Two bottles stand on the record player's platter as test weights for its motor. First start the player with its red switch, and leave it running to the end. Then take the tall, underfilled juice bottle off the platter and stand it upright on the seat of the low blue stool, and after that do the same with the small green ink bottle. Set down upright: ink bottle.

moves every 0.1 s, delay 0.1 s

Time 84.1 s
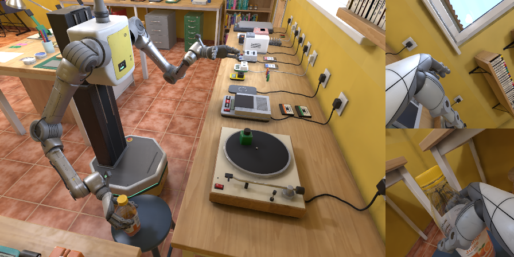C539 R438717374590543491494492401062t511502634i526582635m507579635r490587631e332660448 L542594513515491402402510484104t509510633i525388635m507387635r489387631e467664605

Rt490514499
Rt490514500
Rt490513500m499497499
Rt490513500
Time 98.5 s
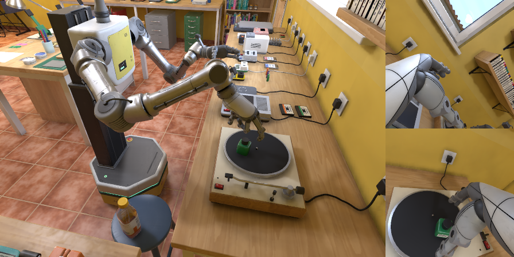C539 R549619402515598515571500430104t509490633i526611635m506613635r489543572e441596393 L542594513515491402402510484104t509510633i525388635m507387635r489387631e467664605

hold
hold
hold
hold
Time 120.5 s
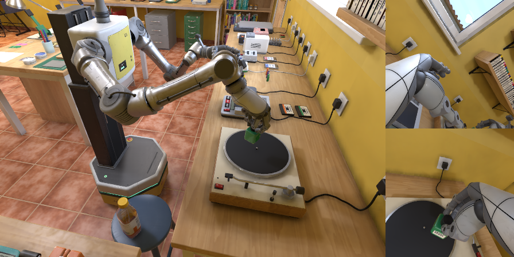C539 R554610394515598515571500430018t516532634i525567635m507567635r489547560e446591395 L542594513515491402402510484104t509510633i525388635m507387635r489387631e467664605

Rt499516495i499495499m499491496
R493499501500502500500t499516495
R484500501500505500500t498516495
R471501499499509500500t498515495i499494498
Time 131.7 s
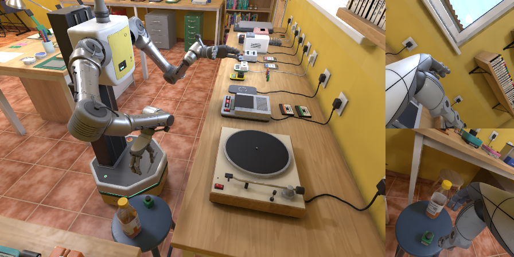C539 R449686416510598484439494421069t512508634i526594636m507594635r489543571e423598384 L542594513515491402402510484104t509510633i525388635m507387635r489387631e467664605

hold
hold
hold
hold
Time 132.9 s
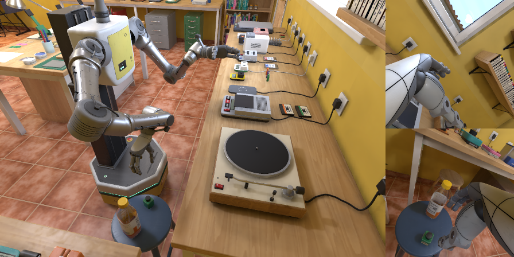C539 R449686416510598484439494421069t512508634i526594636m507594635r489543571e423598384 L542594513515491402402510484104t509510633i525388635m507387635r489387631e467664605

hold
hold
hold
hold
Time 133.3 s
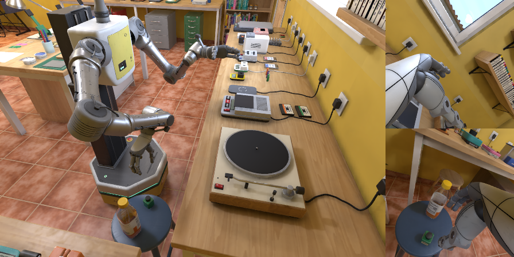C539 R449686416510598484439494421069t512508634i526594636m507594635r489543571e423598384 L542594513515491402402510484104t509510633i525388635m507387635r489387631e467664605

hold
hold
hold
hold
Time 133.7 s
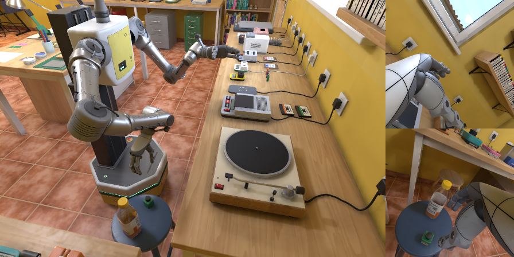C539 R449686416510598484439494421069t512508634i526594636m507594635r489543571e423598384 L542594513515491402402510484104t509510633i525388635m507387635r489387631e467664605

done
